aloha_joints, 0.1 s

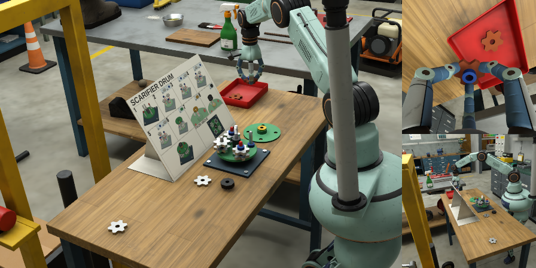R joints 39 46 64 6 64 20, 481 -398 104, 0 1 -100, 48 -88 -1, 35, tips 0 -25 146, 22 13 146, -22 13 146. Torso joints 278. Base. Camera -364 1314 975, 47 -73 -50, -86 -51 -7
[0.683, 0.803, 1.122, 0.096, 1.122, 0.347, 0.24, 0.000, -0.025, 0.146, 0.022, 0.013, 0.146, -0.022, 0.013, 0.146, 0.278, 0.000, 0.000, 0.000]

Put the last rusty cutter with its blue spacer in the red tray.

[0.706, 0.943, 0.882, 0.093, 1.213, 0.334, 0.14, 0.000, -0.012, 0.141, 0.006, 0.004, 0.138, -0.005, 0.003, 0.138, 0.278, 0.000, 0.000, 0.000]
